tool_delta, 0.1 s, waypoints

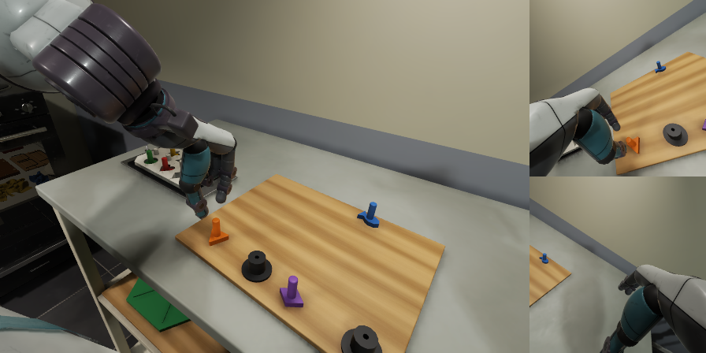R 388 131 99, 0 100 1, 60 0 80, 119, tips 21 -14 152, 30 130 154, 6 130 155. L -82 274 381, -1 100 1, -50 0 -87, 12, tips 21 -35 153, 23 -81 155, 9 -54 93. Camera 362, 1 51 86, 100 -3 0

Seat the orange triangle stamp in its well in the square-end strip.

R501500500500500500500t500500500i500500500m500500500 L508503507500501504499t500500500i500501500m500501500
